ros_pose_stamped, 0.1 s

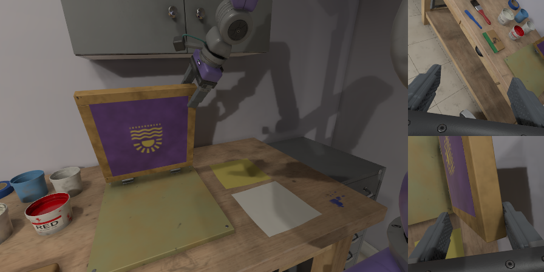R 95 -678 1199, 31 -63 -71, 0 -75 66, 71. L 375 31 1279, 43 -64 -63, -65 -71 28, 94. Camera 250 -127 1264, -31 -89 -33, -94 35 -4
right_pose: {position: {x: 0.0949, y: -0.6777, z: 1.1991}, orientation: {x: 0.924, y: 0.056, z: 0.146, w: 0.349}}
right_gripper: {position: 0.0708}
left_pose: {position: {x: 0.3747, y: 0.0312, z: 1.2795}, orientation: {x: 0.862, y: -0.273, z: 0.333, w: 0.268}}
left_gripper: {position: 0.0940}

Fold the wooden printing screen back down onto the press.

right_pose: {position: {x: 0.0934, y: -0.6238, z: 1.1840}, orientation: {x: 0.920, y: 0.069, z: 0.184, w: 0.340}}
right_gripper: {position: 0.0659}
left_pose: {position: {x: 0.3748, y: 0.0312, z: 1.2795}, orientation: {x: 0.862, y: -0.273, z: 0.333, w: 0.268}}
